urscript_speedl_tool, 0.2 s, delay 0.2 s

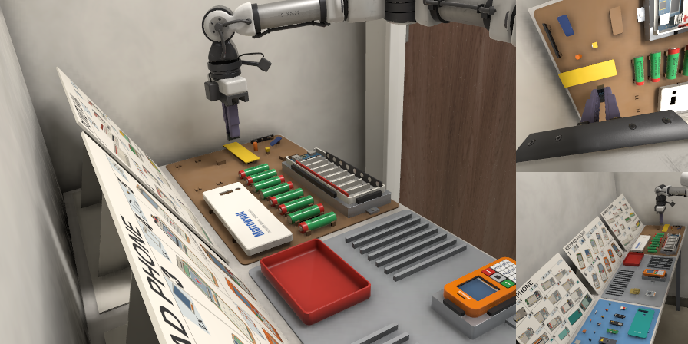R -89 327 920, -1 100 1, 43 1 -90, 11. Base. Camera 405, -4 43 90, 99 10 0

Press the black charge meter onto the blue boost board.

speedl(in_tool([0.157, 0.200, 0.002, 0.00, 0.00, 0.00]), a=5)
rq_move(255)
set_base([0.000, 0.000, 0.00])
